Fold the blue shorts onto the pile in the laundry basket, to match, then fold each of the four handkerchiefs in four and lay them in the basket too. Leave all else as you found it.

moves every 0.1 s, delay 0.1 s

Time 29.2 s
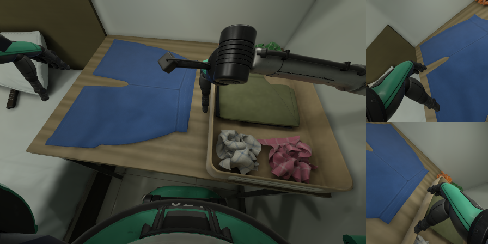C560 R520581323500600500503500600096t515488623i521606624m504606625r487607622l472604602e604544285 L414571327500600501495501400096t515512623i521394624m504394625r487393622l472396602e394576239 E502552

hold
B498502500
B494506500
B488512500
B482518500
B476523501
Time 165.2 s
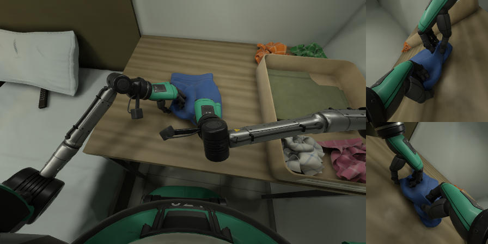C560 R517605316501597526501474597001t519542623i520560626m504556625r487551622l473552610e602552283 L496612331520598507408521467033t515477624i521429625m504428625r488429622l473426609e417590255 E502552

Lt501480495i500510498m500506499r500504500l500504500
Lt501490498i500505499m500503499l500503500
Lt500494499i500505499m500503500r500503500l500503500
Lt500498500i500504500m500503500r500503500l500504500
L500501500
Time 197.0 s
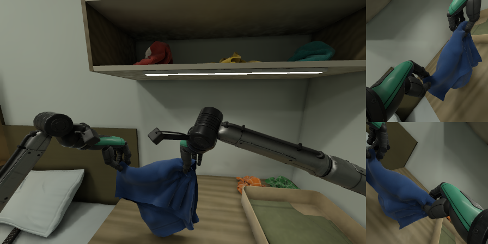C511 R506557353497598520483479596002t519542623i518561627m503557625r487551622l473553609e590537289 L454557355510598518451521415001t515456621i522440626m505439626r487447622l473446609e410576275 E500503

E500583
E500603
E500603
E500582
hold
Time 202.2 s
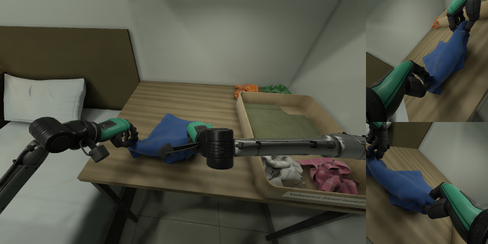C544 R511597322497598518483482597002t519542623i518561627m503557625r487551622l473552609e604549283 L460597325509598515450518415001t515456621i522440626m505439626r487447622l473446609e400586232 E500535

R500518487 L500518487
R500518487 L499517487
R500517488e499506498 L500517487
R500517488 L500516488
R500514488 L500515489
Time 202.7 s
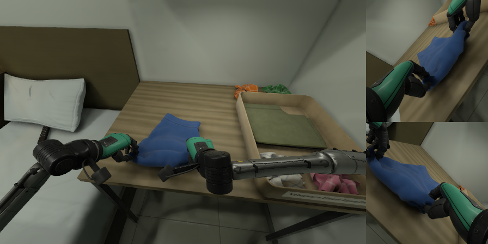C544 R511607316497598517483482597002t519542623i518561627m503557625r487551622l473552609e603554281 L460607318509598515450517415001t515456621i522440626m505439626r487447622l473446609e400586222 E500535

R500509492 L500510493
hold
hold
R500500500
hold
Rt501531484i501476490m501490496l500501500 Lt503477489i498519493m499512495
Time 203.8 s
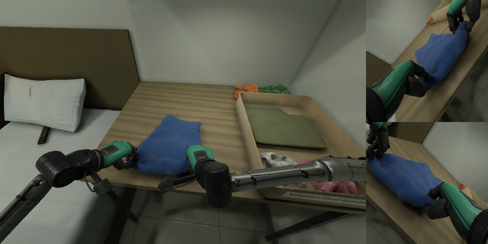C544 R511611313497598517483482597007t518538624i522560626m504559626r487557621l472558609e603557281 L460611315509598515450517415002t515457622i521440626m504439626r488447622l473445609e400586217 E500535

Rt497498500m500500499 Lt500508502m500501499r500495500
Rt498499500i499499499l500501500 Lt500506501
Rt499497499i499502499m500502500r500503500l500503500 Lt500507500i500497500m500497499r500497500l500497500
R500499501 Lt500503500m500497500
Lt500501500
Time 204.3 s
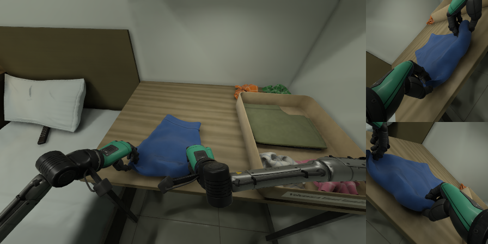C544 R511611313497598517483482597014t514531625i520560625m504560625r487560621l473562609e603557281 L460611315509598515450517415012t515468625i521441625m504440625r488440622l472438609e400586218 E500535

Rt501500500i501501500 Lt500499500r500499500l500499500
Rt501499500i501503500m500503500r500502500l500503500 Lt500501500i500497500m500497500r500497500l500497500
L500499501
Rt501500500
hold
Rt501498500i500503500m500503500r500503500l500503500 Lt500503500i500497500m500497500r500497500l500497500
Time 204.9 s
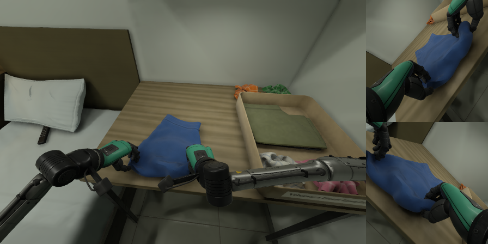C544 R511611313497598517483482597021t515529624i521564625m504564625r487565621l473567609e603556281 L460611315509598515450517415020t515470625i521436625m504436625r487435622l472433609e400586218 E500535

hold
Rl500502500 Li500498500
hold
Rt500497500i500502500m500503500r500503500l500502500 Lt500503499i500498500m500497500r500497500l500497500
R500499500 Lt500503500
Rm500502500 Li500498500r500498500l500498500
L500499500
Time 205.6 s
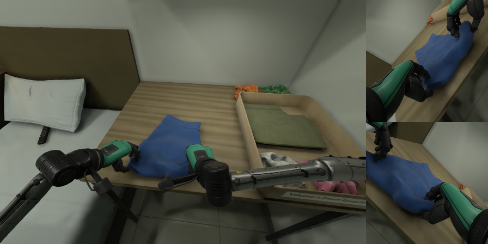C544 R511611313497598517483482597029t515525624i521568625m504569625r487569621l473571609e603556281 L460611315509598515450517415028t515475624i521432625m504431625r487430622l472429609e400586218 E500535

Rt500498500i500503500m500502500r500503500l500503500 Lt500503500i500497500m500497500r500498500l500497500
Rt500498500
Rm500502500 Lr500498500l500498500
hold
R500496502499501500500t500497500i500502500m500502500r500502500l500503500 L500496502t501502500i500498500m500498500r500497500l500498500
R501488506498502501500m500502500 L500488507498501500500r500498500
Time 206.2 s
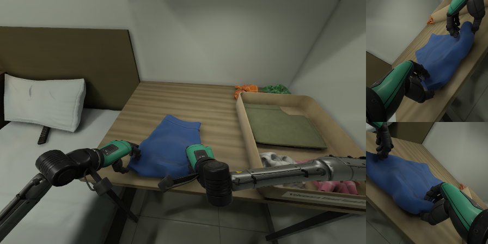C544 R511611313497598517484482597035t515522624i521572625m504572625r487573621l473574609e603556281 L460611316509598515450517415035t514479624i521428625m504428625r487428622l472426609e400586218 E500535

R501480510496503502500t500496500i500504500m500504500r500503500l500504500 L501481510496502500500t500503500i500496500m500496500r500496500l500496500
R501477511496503502500 L501478512495502500500
R501478511496504501500t500497500i500504500m500504500r500504500l500503500e500487505 L502478512495502500500t500504500i500496500m500496500r500496500l500496500
R502478511496504502500e499487505 L502477512495502500500
R502480515495504503500t500497500i500503500m500503500l500503500 L504480516495502500500t500503500i500497500m500497500r500498500l500498500
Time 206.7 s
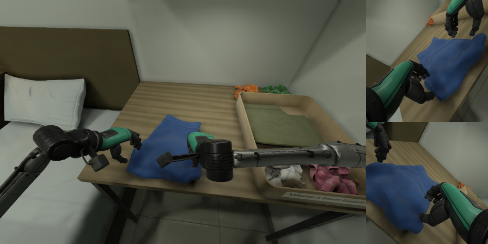C544 R512601318495599511490489599045t515517624i521577625m504577625r487577621l473579609e603552282 L460601321509599507448511415044t515483624i521423625m504423625r487423622l472420609e398585230 E500535

R505489524495505504500 L510489527494502499500
R507495532495505504500t500498500r500502500 L517496537493502499500t500502500i500498500r500498500l500498500
R508499535494506505500m500501500 L520499541492502499500
R508498535494506506500t500498500i500502500m500501500r500502500l499502500 L520498541493501499500t500502500i500498500m500498500r500498500l500498500
R507498534495506506500m500501500e498496502 L520498541493501499500i500499500
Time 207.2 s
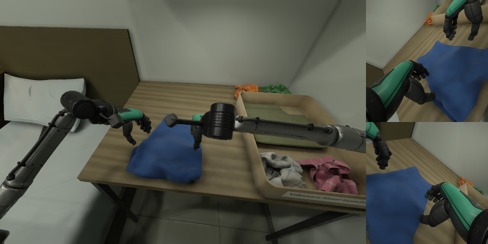C544 R514596332488599501500499600050t514515624i521579625m504579625r487580621l473582609e604549283 L467596337510599494445500417050t515486624i521421625m504421625r487420622l472418609e406584253 E500535

R507498534495506505500t501498500m500502500r500502500 L520498540493502499500t500502500i500498500r500498500l500498500
R508498534495506505500l500501500 L520498540493502498500i500499500
R507502533495505505500i500501501 L520502540494501498500
R506507532 L520507540
R505511531 L520512539
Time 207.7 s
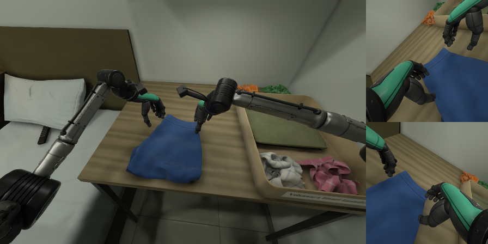C544 R517596350479597493509509599054t515513624i521581625m504581625r487582621l472584609e601548285 L478596358512597480442491419053t515487624i521419625m504419625r487418622l472416609e422578276 E500535

R505513530 L520514538
R505513530e488502507 L520515538
R505514530e487501508 L520515539
R504511525 L517513533
R502506513 L509508518
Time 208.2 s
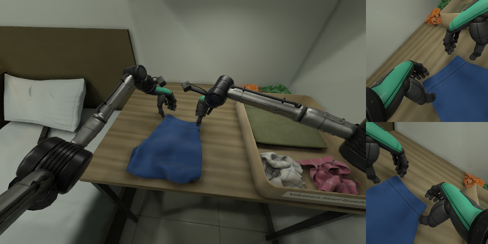C544 R520603366478597493509509599054t515513624i521582626m504581625r487582621l472584609e595550288 L488602378512597480442491419053t515488624i521419625m504419625r487418622l472416609e439568289 E500535

hold
R499499499 L499501499
hold
hold
hold
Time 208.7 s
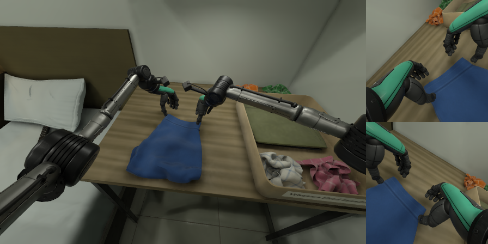C544 R520604368479597494509509599054t515513624i521582626m504581625r487582621l472584609e593550289 L490604381512597481443492419053t515488624i521419625m504419625r487418622l472416609e444564292 E500535

hold
L500500500
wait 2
R499508498501502500500 L497508499501500500500
R498516496502504499500 L494517499502500500500
R497521494502505498500 L492521499502500500500
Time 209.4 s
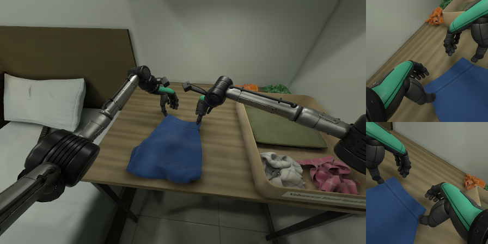C544 R520605368478597494510508599054t515513624i521582626m504581625r487582621l472584609e593551289 L489605381512598482443492418053t515488624i521419625m504419625r487418622l472416609e443565291 E500535

R497520494502505498500 L492519499502500500500
R498515496 L495514499502500500500
R499509499 L499510499
R500506500 L501507500
R501507500 L500507499
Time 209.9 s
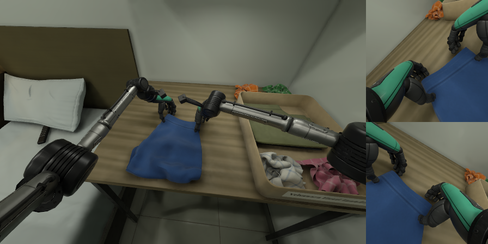C544 R519614366480598498516505599054t515513624i521582626m504581625r487582621l472584609e592555288 L486614381512598485443495418053t515488624i521419625m504419625r487418622l472416609e442569289 E500535

R501507500 L500507499
R500507500 L500506500
L500504500
hold
Lm500499501
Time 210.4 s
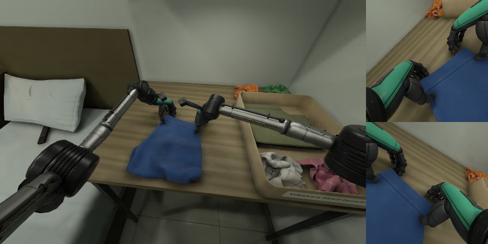C544 R519617366480598498516505599054t515513624i521582626m504581625r487582621l472584609e591556288 L487617381513598485443495418053t515488624i521419625m504420625r487419622l472416609e443570289 E500535

hold
Rt499499501 Lm500498501
hold
Rm500500501
Lm500497501
Rt500501499i500499499r500496500l500496500 Lt500497500i500501500m500500501r500504500l500505500
R500502499t501508499i500495500m500498500r500494500l500494500 Lt501493499i500504500m500501500r500506500l500507500
Rt501516497i500491499m500495499 Lt501488499i500506500m500503500r500506500
Rt500499500i500499500m500498500r500501500l500502500 Li500506500m500504500r500504500l500504500
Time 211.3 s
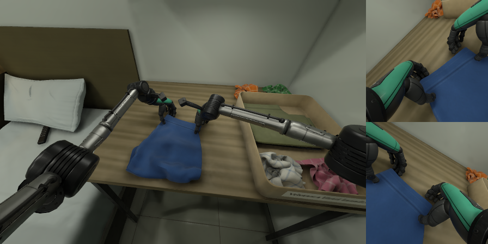C544 R519617366480598499516505599052t515514624i521580625m504581625r487579621l472580609e591556288 L486617381513598486443495418051t515486624i521420625m504420625r487421622l472420609e442570289 E500535

Rt499497500i500501500m500498500r500502500l500502500 Lm500504500r500504500l501503500
Rt499493501 Lt500498500i500503500m500505500r500504500l501504500
R499501499t500498500i500499500m500498500r500499500l500499500 L499503498r500504500l500504500
Rt500503500m500500501r500494500l500494500 Lt499500500i500501500r500501500l500501500
Rt500508499i500496500m500499500 Lt499503500i500498500m500500501r500497500l500497500
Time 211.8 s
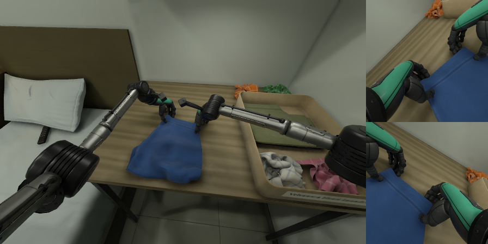C544 R519617366480598498516505599047t515516624i521578625m504579625r487579621l473581609e591557288 L486617381513598486443495418037t516478624i521426625m504424625r487428622l473426609e442570289 E500535

R500501499t501513498i500494499m500497500 Li500498500r500496500l500496500
R500502499t501518496i500491498m500495499r500498500l500498500 Lt499504500
Rt501511498i500494499r500497500l500498500 Lt500503501l500498500
Rt500505500m500496500r500497500l500497500 Lt500500501i500502500m500502500r500501500l500501500
Rt499498502r500496500l500496500 L499503498t500495500m500501500r500505500l500505500
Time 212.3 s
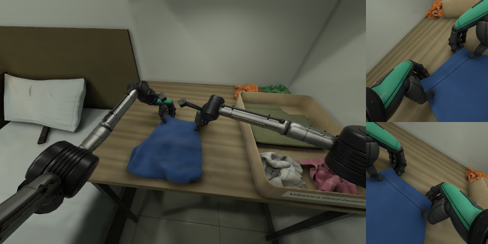C544 R519617366480598498516505599025t516532621i521569624m504574624r487573621l473574609e591557288 L486617381513598486443496418041t515481624i521425625m504425625r487425622l472423609e442570289 E500535

R500501499t499497502i500500501m500498501r500496500l500496500 L498503498t501489498i500506499m500503499
Rt499496501r500496500l500496500 Lt501486497i500507499m500504499r500505500l500505500
Rr500497500l500497500 Lt501491498i500505499
Ri500499500m500498500r500497500l500497500 Lr500503500l500502500
Rt500497501i500500501m500499500r501500500l500500499 Lt499500500i500501500m500502500r500504500l500503500
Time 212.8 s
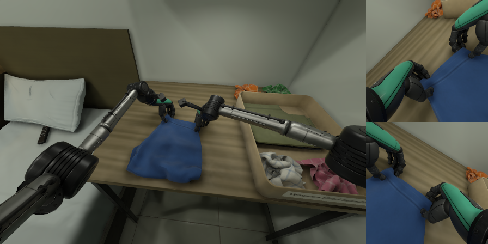C544 R519617366480598498516505599026t516530623i521569625m504572625r487567621l473569609e591557288 L486617380513598486443495418025t516470622i521431625m504428624r488430622l472429609e442571288 E500535

Rt499495501i500501500m500499500r500503500l500503500
Rt499494501i500502500r500505500l500505500 Lt500497500i500502500
R500502499t499496501i500500499m500497501r500503500l500503500 Lt500495500i500503500m500502501r500502500
Rt499496501i500499500 L499502498t500489498i500506499m500504500
Rt500501500m499500500r500496500l500496500 Li500506499r500503500l500502500
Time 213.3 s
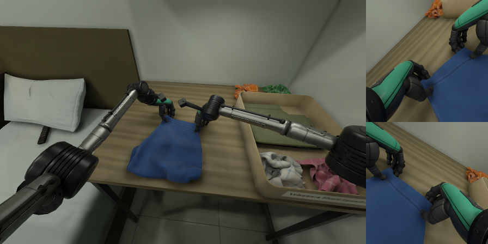C544 R519617365480598498516505599029t515526624i521569625m504570625r487570621l473572609e591557288 L486617380512598486443495418022t516469623i521433625m504431625r488433622l472432609e442571288 E500535

Rt500507499i500496500m500499499r500495500 L499503499t500494498m500504499r500503500l500503500
Rt501511498i500494499m500498499l500496500 Lt500498500i500503500r500504500l500503500
R500502499t501515496i500493498m500497499 Lt499501500i500501500m500501500r500502500l500501500
Rt501514496i500493498m500496499r500498500l500498500 Lt499508502i500498501m500500501r500498500l500498500
Rt501512496i500494498m500496499l500498500 L499503499t499504502i500499501m500499501r500502500l500501500
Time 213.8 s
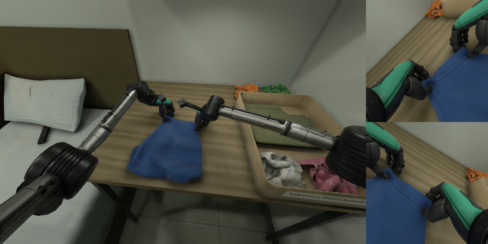C544 R518617365480598498516505599014t516536622i521563624m504568624r488565621l473567609e591557288 L486617380513598486443495418015t516465622i521436624m504434624r488436622l472434609e442571288 E500535

R500501500t500507498i500496499r500498500l500498500 Lt500498500i500501500m500501500
Rt500502500i500498500r500498500l500498500 Lt500495499i499504499l500503500
Rt499498501i500500501m500499500r500498500l500498500 Lt500497499i500503499r500502500
Rt499496502i500501501m500499501r500498500l500498500 L499503499t499500500i500501500
R500501500t499494502i500502501r500498500l500498500 Li500499500
Rt499494502r500498500 Lt499502501m500500501
Rr500498500l500498500 Li500499500l501501500
Rt499495502 Lt499503501r500501500
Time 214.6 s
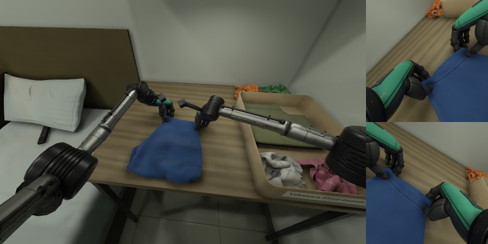C544 R519617365480598498516505599010t516538622i521561624m504565625r488561621l473563609e592557288 L486617380513598485443495418015t516466623i521436625m504434625r488438622l472436609e441571288 E500535

Ri500501501 L499503499
Rt499497501 Lt499500500i500501500r500501500
Lt500495499i500503500m500501500
Rr500499500 Lt500491497i500506499m500503499
Rt499497501 Lr500501500
Rt499500500i500498499m500499500 Lt501487496i500507498m500505499r500502500l500501500
Rt500505498i500495498m500497499 L499502499t501483494i499509497m500506498
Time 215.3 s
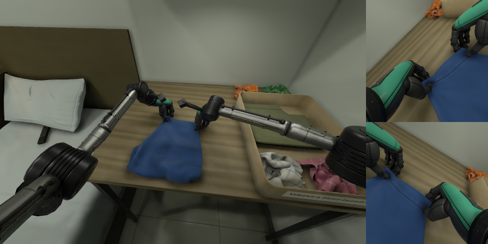C544 R519617365480598498516505599012t516537623i521562625m504565625r488559621l473561609e592557288 L486617380513598485443495418008t516461622i521440624m504436625r488439622l473437609e441571288 E500535

R500501499t501511496i500493498m500496499
Rt501512496i500493498m500496499 Lt500490496r500502500l500502500
Lt500493498i500506499m500502500r500503500
Rt500506498m500497499l500499500
Rt500511496i499492498m500496499r500499500l500498500 Lt501487494i500510497m500504499l500501500
Rt501514494i499491497m500495498 Lt501484493i499511496m500506499r500503500l500502500
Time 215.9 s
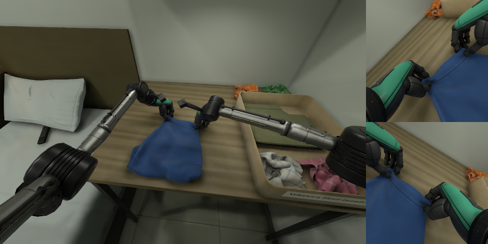C544 R518617365480598498516505599001t517543621i521558624m504562624r488559621l473560609e592557288 L486617380513598485442495418001t517456622i521442625m504440624r487442622l473440609e441571288 E500535

Rt502524488i499485494m500492497 Lt502480490i499514495m500507498
Rt503525486i499484493m500492497r500498500l499499500 Lt502477489i499515494m500507498l500502500
R500500500t503525486i499483493m501492497l499498500 Lt503474486i500518493m500508497r500502499l500502500
Rm501492497r500498500 L499501499t503473485i500519492
Ri499482493 Lm501508497r500502499l500502500
Rt502523487i499483493r500499500l500499500 Lt502473485i497520492r500502500
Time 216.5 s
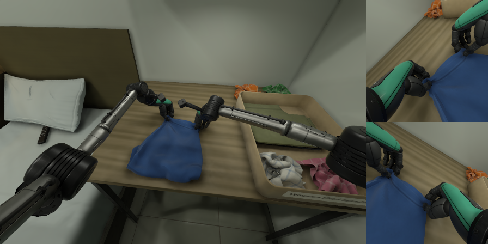C544 R518617365480598498516505599000t517546621i521558624m504559624r488556621l472558609e592557288 L486617380513598485442495418000t518455622i523441625m504443624r487444622l473443609e441571288 E500535

Rt501517492i499487495m500494498r500499500 Lt501474485i495519492r500502500
Rt500510496i498491497m500496499l500499500 Lt501474486m500507497l500501500
Rt499508497i498492497m500497499r500499500 Lt502473484i497521491r500502500
Rt500509497i499491497m500496499l500499500
Rt501514494i499488496m500495498 Lm500508496
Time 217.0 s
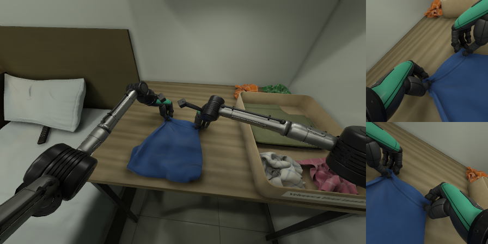C544 R518617365480598498516505599000t517545621i521558625m504559625r488555621l472557609e592557288 L486617379513598485443495418000t517454621i518441625m504444624r487446622l472445609e441571288 E500535

Rt501517492i499486495m501493498
Rt502521490i499484494m501492497r500499500 Lm501508497
Rt502524487i499482493m501491497l500499500
Rt503527484i498481491m500490495 Ll500501500
R500499499t502527484i497480491r500499500 L499499500
R499491497l500499500 L498492497m500508496
R499484495m501490496e505491500 L497484493
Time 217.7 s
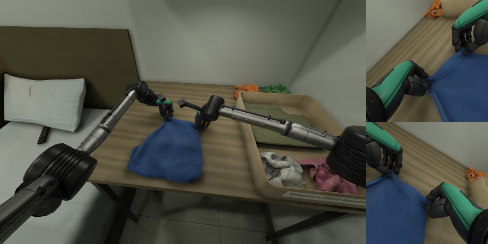C544 R518616364480598498516505599000t515547621i517558625m503559625r488553621l472555609e592557288 L486616379512598485443495418000t517454621i518440625m504444624r487447622l472446609e441571288 E500535

R499479494e506489500 L497479491
R499478493t504523488i504481493m501491497e505490500 L498477491
R498478493t503516493i504485495m501494498 L497478491i502522491
R498479494t501509497i502489497m501496499r500499500 L497478491500500499500
R498478493502497500500i498489496m501496498l500499500 L497478489502498498500t502473485
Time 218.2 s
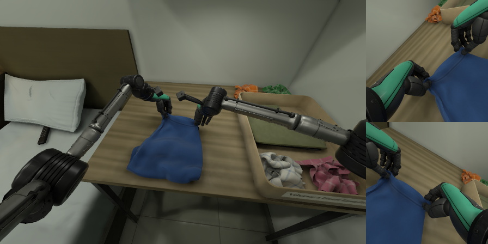C544 R518606361480598498516505599000t518546622i522558626m504557625r488553621l472555609e594553288 L484607375512598485443495418000t519453621i525441626m504447623r487447622l472446609e436573286 E500535

R498478491504495500500t499510496 L497477486503496498500t500483491i491515494m500503499r500501500
R498478490505494500500i499488496r500499500 L496478484504496498500t501485492l500501500
R498478491505494500500l500499500 L496478485504496497500t502482490i492515494m501505498
R498478491505493499500 L496478485504495497500t504480488i496520491m502507497
R498479491505493499500e510490496 L496479485504495497500
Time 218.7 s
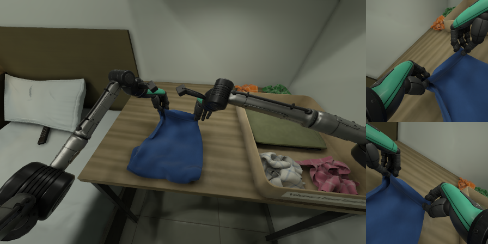C544 R517595357480598504507497600000t518546622i521558626m504557625r488551621l472553609e599549286 L483595368517598493448503414000t515447619i524443626m503446623r487448622l472447609e428577280 E500535

R498479491505494500500e510490496 L496479485504496497500m501507497
R498479491505494500500 L496479486504496497500t505483490i499521492m501506498
R499478491505494500500 L496479486504495498500t506480487i499522490m502507497
R499480492505494500500 L497480487504495498500t505483490i498520491m502506497
R499488495 L498488491t502489495i493514494m501505498r500501500
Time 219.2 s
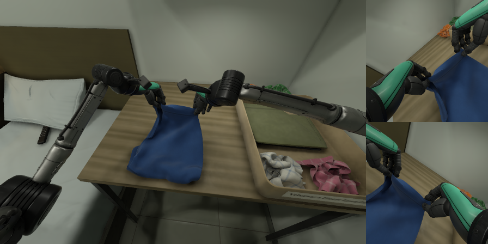C544 R516583352480597511496488599000t518546622i521558626m504557625r488551621l472553609e604545284 L481584360522597503457513411000t516447619i527444625m504445624r487448622l472447609e422581274 E500535

Lt501497499i494509497m500503499
R500500500 L500500500i496511496
hold
hold
hold
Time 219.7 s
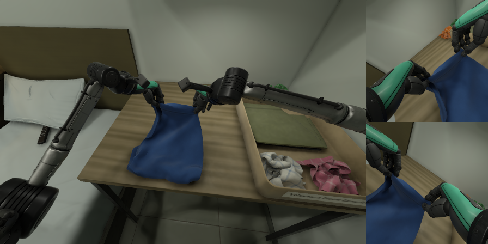C544 R516581351480597512494486599000t518546622i521558626m504557625r488551621l472553609e605544283 L481582359523597504458514410000t514447619i524442626m503445624r487449622l472447609e421581273 E500535

R500499499 L500498499
hold
L500498500
hold
hold
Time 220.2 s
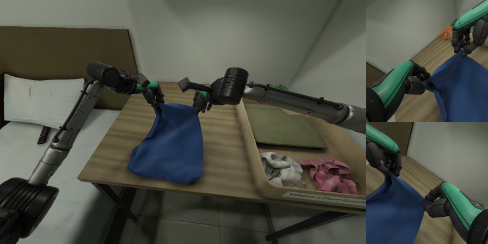C544 R516581351480597512494486599000t518546622i521558626m504557625r488551621l472553609e605544283 L481581359523597504458514410000t514447619i524442626m503445624r487449622l472447609e421581273 E500535

hold
hold
hold
hold
R500488496502499500500 L499488494502498499500
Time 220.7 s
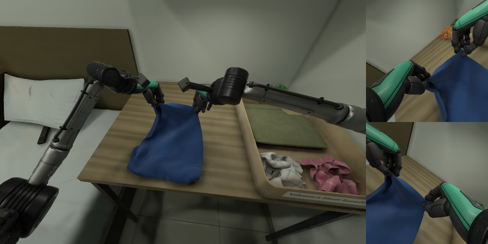C544 R516581351480597512494486599000t518546622i521558626m504557625r488551621l472553609e605544283 L481581359523597504458514410000t514447619i524442626m503445624r487449622l472447609e421581273 E500535

R500476493504498500500 L498476489504496499500
R500470491505497500500 L498470486505496499500
R499471491505497500500e506488497 L498471486504496499500
R499471491505497500500 L498472488504496498500
R499472492504497500500 L498472488504496498500
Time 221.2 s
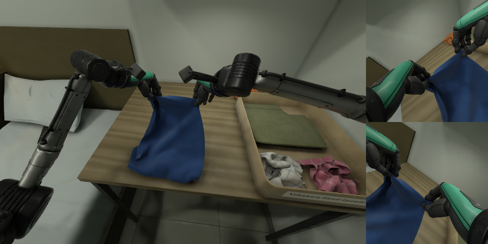C544 R515569348479596519490479597000t518546622i521558626m504557625r488551621l472553609e607540282 L480569353524596513464521409000t514447620i524442626m503445625r487449622l472447609e419580272 E500535

R499472492504497500500 L498471487505495499500
R499471492505497500500 L498471487505495499500
R499471491505497500500 L498471487504496499500
R499471493505498500500 L499471489504496499500l500501500
R499472497505498500500e501488499 L499472494505497499500
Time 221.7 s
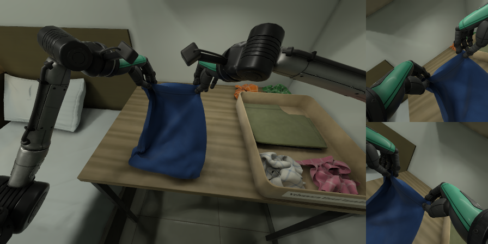C544 R515554344478594526485470594000t518546622i521558626m504557625r488551621l472553609e609536280 L479554347525594523472529409000t514447620i524442626m503445625r487449622l472447609e418578273 E500535

R500472501505499500500 L499472498505498499500
R500471503505499501500 L499471501505498499500
R500471503506499501500 L500471501506498499500
R500472503506499501500 L500472501506498499500
R500472503506499501500 L499472501506498499500
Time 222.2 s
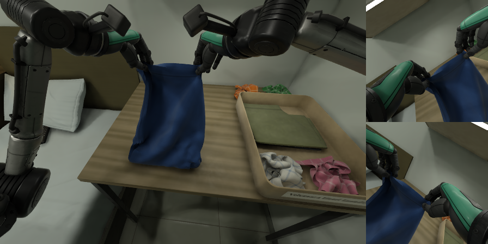C544 R515539345476591535483461591000t518546622i521558626m504557625r488551621l472553609e610531280 L479539347526591533476539411000t514447620i524442626m503445625r487449622l472448609e418573278 E500535

R500472503506499500500 L499471502506498499500
R500471504506500500500e498489501 L499471502506498499500
R500471504506500501500e499489500 L500472501505498499500
R499472503506499501500e497490501 L500472501505498499500
R500473505505499501500 L500472504506498499500t502496498
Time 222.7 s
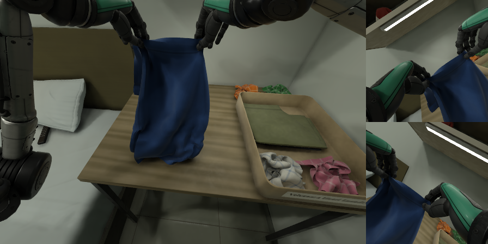C544 R515524347475586544483451586000t518546622i521558626m504557625r488551621l472553609e609526281 L479524348526587543480548414000t515448620i524442626m503445625r487449622l472448609e420567284 E500535

R501473507505500501500 L500473506506499499500
R501473509505500501500 L500473508505500499500
R500473509505500501500 L499474508505500498500
R500473508505500501500 L499473508505500498500
R500474508505500501500 L500473507505500499500
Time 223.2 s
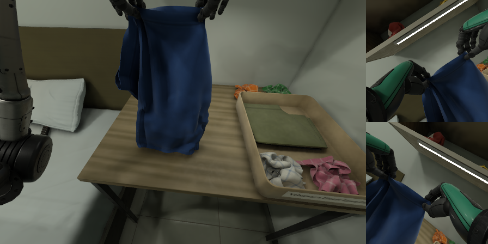C544 R514510352473582551483444581000t518546622i521558626m504556625r488551621l472553609e606522282 L478510352527582551483556419000t515448620i524442626m503446625r487449622l472448609e423559289 E500535

R501474508505500501500e496490501 L500473507505500499500
R501475508505500501500 L500475507505500499500
R501484505 L500484504
R500494501 L500494501
hold
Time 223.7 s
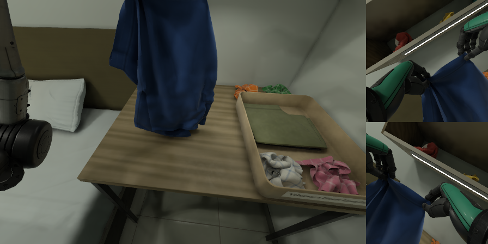C544 R515499356472578556484439577000t518545622i521558626m504556625r488551621l472553609e604518283 L479499356528578556483561423000t515448620i524442626m503446625r487449622l472448609e425552292 E500535

hold
hold
hold
hold
hold
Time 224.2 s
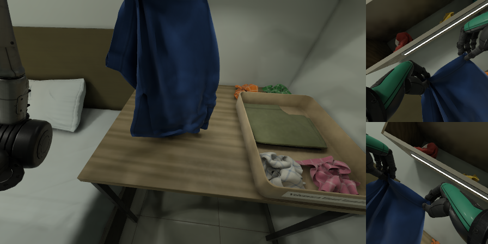C544 R514499355472578556484438577000t518545622i521558626m504556625r488551621l472553609e604518283 L479499356528578556483562423000t515448620i524442626m503446625r487449622l472448609e425552292 E500535

hold
hold
hold
hold
hold
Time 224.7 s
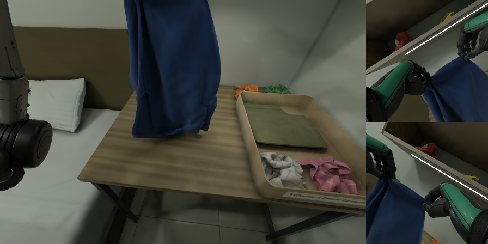C544 R514499355472578556484439577000t518545622i521558626m504556625r488551621l472553609e604518283 L479499356528578556483562423000t515448620i524442626m503446625r487449622l472448609e425552292 E500535

hold
hold
hold
hold
hold
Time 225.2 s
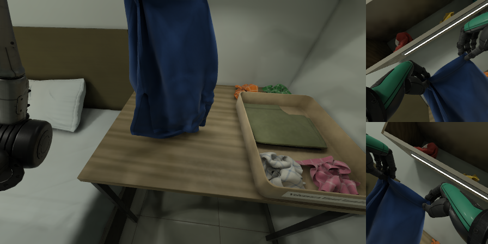C544 R514499355472578556484439577000t518545622i521558626m504556625r488551621l472553609e604518283 L479499356528578556483562423000t515448620i524442626m503446625r487449622l472448609e425552292 E500535

hold
hold
hold
hold
hold
